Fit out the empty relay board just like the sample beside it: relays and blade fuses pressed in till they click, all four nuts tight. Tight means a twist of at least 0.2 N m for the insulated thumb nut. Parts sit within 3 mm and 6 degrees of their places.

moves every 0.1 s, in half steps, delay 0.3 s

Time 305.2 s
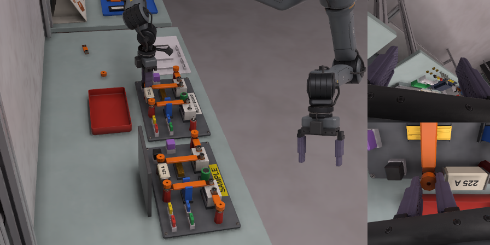C538 R473752635500600500537500407024e458655701 L607717488507586449582466454094e649698589

hold
hold
R502498498500502500510
R502498498500502500506
hold
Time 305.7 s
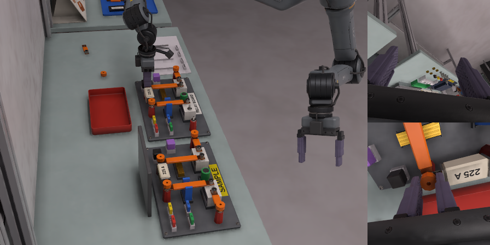C538 R473752635500600500514500401025e458655702 L607717488507586449582466454094e649698589

hold
hold
R500500500
hold
hold
hold
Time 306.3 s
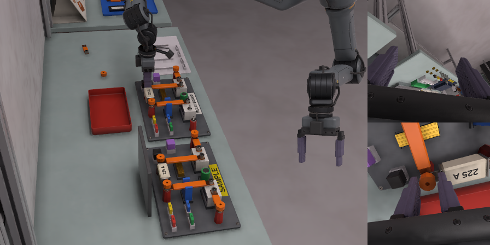C538 R473752635500600500513500401031e458655701 L607717488507586449582466454094e649698589

R495484509
R488466518
R471466540
R456476562
R447484577
R444488580
R442488580
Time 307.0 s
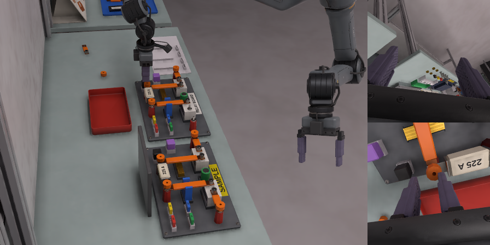C538 R470747639499600500513500401031e458651707 L607717488507586449582466454094e649698589

R442490582
R442490582
R442490582
R444492582
R442492582
